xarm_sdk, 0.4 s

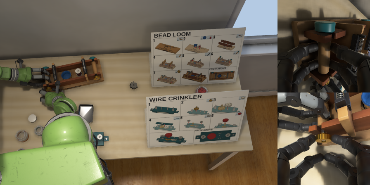R 502 -124 37, 70 24 -67, -15 -87 -47, 26, tips 19 -20 147, 18 21 146, -18 8 143, -18 -8 143. L 576 -138 46, -13 -74 -66, -12 -65 75, 15, tips 19 16 145, 18 -15 145, -18 -15 145, -18 16 145. Base. Camera -194 -292 1469, 34 -15 -93, -40 -91 0
right.set_servo_cartesian([501.9, -124.3, 37.5, -144.6, -35.0, -32.1])
right.set_gripper_position(174)
right.move_thumb(19.1, -20.5, 147.1)
right.move_index(18.4, 21.3, 146.3)
right.move_middle(-18.4, 7.8, 142.6)
right.move_ring(-18.4, -7.7, 142.5)
left.set_servo_cartesian([575.6, -137.8, 46.0, 131.7, -0.1, -10.1])
left.set_gripper_position(104)
left.move_thumb(18.5, 16.2, 145.1)
left.move_index(18.4, -15.2, 145.4)
left.move_middle(-18.4, -15.2, 145.3)
left.move_ring(-18.4, 16.1, 145.3)
base.move(0.0, 0.0, 0.0)

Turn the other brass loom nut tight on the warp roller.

right.set_servo_cartesian([501.3, -130.1, 34.3, -197.3, -39.6, 1.5])
right.set_gripper_position(169)
right.move_thumb(18.1, -18.5, 146.3)
right.move_index(18.4, 19.9, 146.3)
right.move_middle(-18.4, 16.3, 146.6)
right.move_ring(-18.4, -16.2, 146.5)
left.set_servo_cartesian([573.6, -139.1, 42.2, 146.0, 0.3, -10.0])
left.set_gripper_position(5)
left.move_thumb(18.5, -3.3, 136.2)
left.move_index(18.4, 11.9, 132.2)
left.move_middle(-18.4, 12.1, 132.1)
left.move_ring(-18.4, -15.7, 127.7)
base.move(0.0, 0.2, 0.0)
